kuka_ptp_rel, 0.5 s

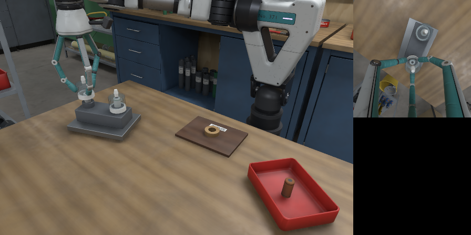R joints 108 57 -85 85 -86 105 -163, 579 -320 112, 0 0 -100, 98 20 0, 38, tips 0 -23 199, 22 13 199, -23 14 199. Torso joints 245. Camera 947 282 410, -68 -53 -51, -62 79 1

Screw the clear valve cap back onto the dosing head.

PTP_REL {A1 -1.17, A2 0.39, A3 -0.16, A4 0.57, A5 -0.49, A6 -1.18, A7 0.06}
GRIP(22.8)
SET_middle({middle_x 0.8, middle_y 1.5, middle_z -0.3})
